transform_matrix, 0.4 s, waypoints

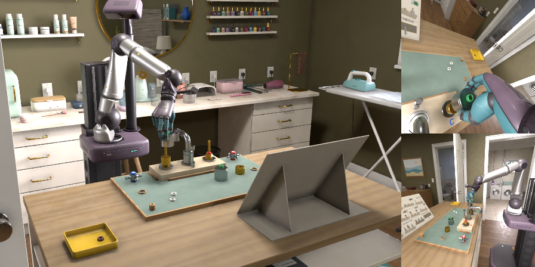R 499 111 188, 0 0 -100, 72 -70 0, 45, tips 15 16 124, 24 76 125, 6 76 125, -10 43 55, -22 41 51. Base. Camera 2002 -533 674, -85 45 -28, 47 89 1
matrix: 0.695 0.719 0.000 0.499 0.719 -0.695 0.003 0.111 0.002 -0.002 -1.000 0.188; gripper: 0.045; thumb: 0.015 0.016 0.124; index: 0.024 0.076 0.125; middle: 0.006 0.076 0.125; ring: -0.010 0.043 0.055; little: -0.022 0.041 0.051
base: 0.000 0.000 0.000

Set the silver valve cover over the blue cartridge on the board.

matrix: 0.695 0.719 0.011 0.591 0.719 -0.695 0.002 0.157 0.009 0.007 -1.000 0.172; gripper: 0.030; thumb: 0.016 0.035 0.121; index: 0.023 0.066 0.124; middle: 0.006 0.067 0.122; ring: -0.010 0.043 0.056; little: -0.021 0.041 0.051
